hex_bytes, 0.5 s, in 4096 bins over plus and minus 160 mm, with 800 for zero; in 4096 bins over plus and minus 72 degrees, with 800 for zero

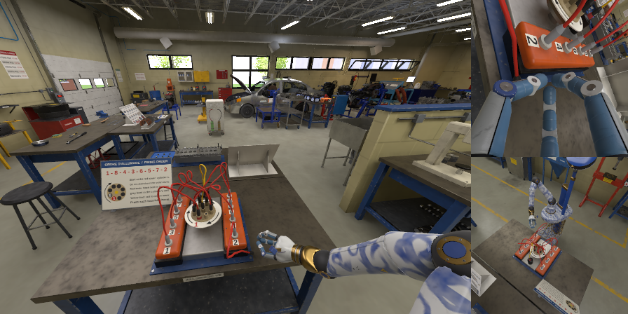R 107 618 428, -70 41 59, 51 -29 81, 8, tips 0 -12 147, 10 6 146, -10 6 146. Base. Camera 752, 0 46 89, 100 0 0

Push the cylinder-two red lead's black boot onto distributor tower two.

6BE76285280980F757B4E8007388008B08607FE75285E804800800800
